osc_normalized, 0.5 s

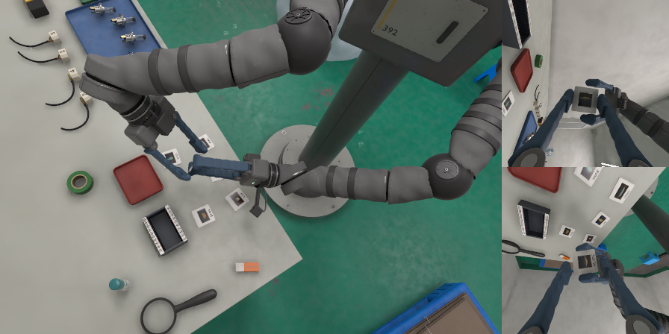R 569 -325 192, 0 59 -80, -100 0 0, 60. L 567 -311 171, 42 -87 24, -1 26 97, 49. Camera 800 -139 901, -37 -8 -93, -44 89 10

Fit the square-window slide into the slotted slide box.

[0.006, 0.025, 0.029, -0.340, -0.004, -0.004, 0.03, 0.000, 0.000, 0.000, 0.000, 0.000, 0.000, 0.27]
